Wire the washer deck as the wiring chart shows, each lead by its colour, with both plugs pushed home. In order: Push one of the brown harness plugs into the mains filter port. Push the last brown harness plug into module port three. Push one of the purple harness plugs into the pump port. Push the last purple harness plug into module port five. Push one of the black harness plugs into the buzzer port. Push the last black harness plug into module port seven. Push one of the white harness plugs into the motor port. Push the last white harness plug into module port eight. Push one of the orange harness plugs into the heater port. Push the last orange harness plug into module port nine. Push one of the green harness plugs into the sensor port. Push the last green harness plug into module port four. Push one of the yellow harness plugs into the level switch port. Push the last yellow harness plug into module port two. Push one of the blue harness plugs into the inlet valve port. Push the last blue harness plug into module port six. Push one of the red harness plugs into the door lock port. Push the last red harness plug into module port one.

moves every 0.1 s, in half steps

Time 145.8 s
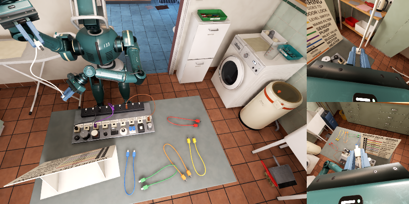C555 R404585359552566446428500431017e345610419 L381680368434544439433502574013e486681417

R484526482508520504500 L519508509501478494500
R470544470513536508500 L532516514505464489500
R460558460518548511500 L543522518505450486500
R452568455519554513500 L548530522507442490500
R446574457519556513500 L548540522511440495500e460492492
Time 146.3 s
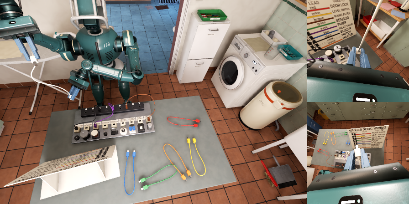C555 R395598350526577442408501460017e345611417 L390685372463551422411506546013e482680416

R443576460521558512500 L548550522512440499500e467478492
R443580463523558508500 L547556520510440503500e474462492
R448586466522554503500 L547562517506440505500e475468493
R452588471520548500500 L545566514505446506500e475480496
R464588482513536498500 L533574511504462505500
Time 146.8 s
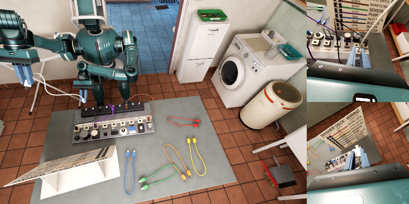C555 R381620341495588454401499510017e345617411 L402700377505557418400501495013e474674414

R481586491508520497500 L521578505502476503500e489488498
R493584498503508498500 L510582503
R497580500502502499500 L503576500e489476498
R500562500 L500564500e484468499
R501540502 L500540500e483474497
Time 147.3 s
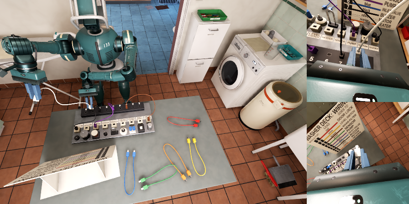C555 R378641339491590457402500520017e333625408 L405720377513557419401500484013e471670414

R501518502 L500520503e492492499
hold
hold
hold
hold
L501514502
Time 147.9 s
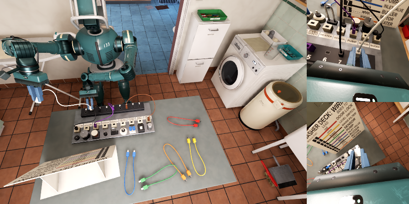C555 R378644339492590457402500520017e332626407 L405723377513558419401500484013e470669414

L504526502
L501526502
L501520502
L500516500
L500514500
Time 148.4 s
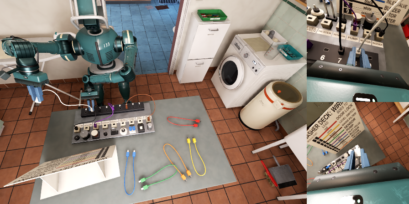C555 R378644339492590457402500520017e332626407 L406728378513558419401500484013e469672414

L500512503
hold
R500502500
hold
L501508502
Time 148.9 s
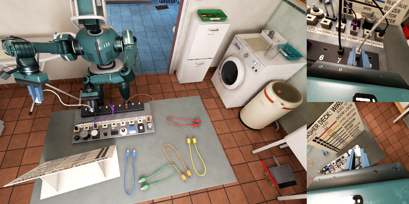C555 R378644339492590457402500520017e332627407 L405729378513557419401500484013e469673414

L501514502
L501518502
L500522500
L500526500
L500522500503500500500
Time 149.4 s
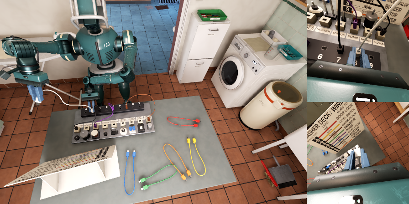C555 R378644340492590457402500520017e332627407 L405731378513557419401500484013e468674414

hold
hold
L500522500
L500524500
hold
hold
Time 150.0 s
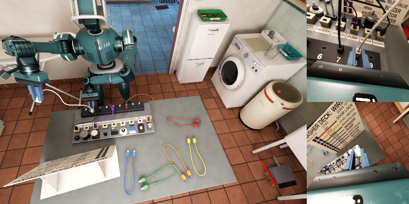C555 R378644340492590457402500520017e332627407 L405731377514555418401499483013e468674414

L500524500503502500500
L500524500499502498500
L500524500499500498500
L501522502502500499500
L501522502508502501500
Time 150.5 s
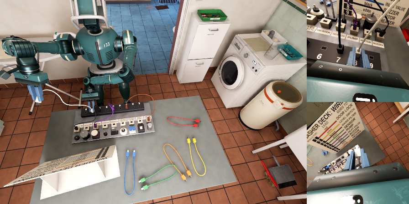C555 R378644340492590457402500520017e332627407 L405731377514552416401499483013e467675414

L500524500516502501500
L500524500521502502500
L501524502522500503500
L501522502512500503500
L501520502503500500500
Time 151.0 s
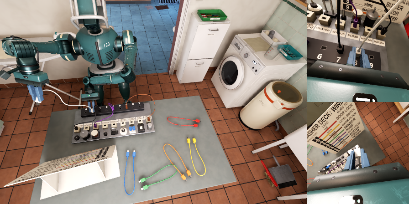C555 R378644340492590457402500520017e332627407 L405732377513558420401499484013e469675414

L500520500499500498500
hold
L500520500502500499500
hold
hold
L500514500
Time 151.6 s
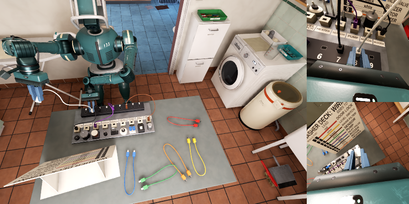C555 R378643340492590457402500520017e332627407 L405732377514556418401500483013e468675414

L500508500
L500502500
L500496500
hold
hold
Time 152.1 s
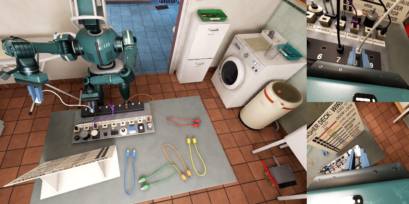C555 R378644339492590457402500520017e332627407 L405732377513558420401500484013e469674414

hold
L500496500498500501515
hold
L500498503
hold
